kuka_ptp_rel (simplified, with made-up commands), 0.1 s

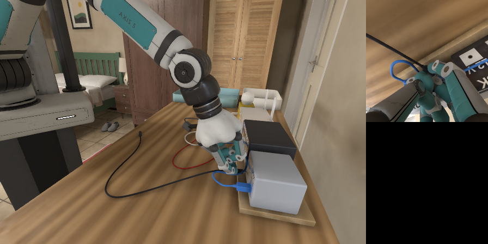R joints -37 39 88 7 27 -13, 617 440 893, 31 30 -90, 64 64 43, 25, tips 0 32 89, 13 -3 148, -3 -12 124, 9 -14 107, -6 -1 145. Torso joints 620. Base. Camera 833 140 1162, -75 52 -40, 57 82 1

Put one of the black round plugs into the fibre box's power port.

PTP_REL {A1 -0.03, A2 0.21, A3 -0.32, A4 -0.05, A5 0.10, A6 0.08}
GRIP(31.5)
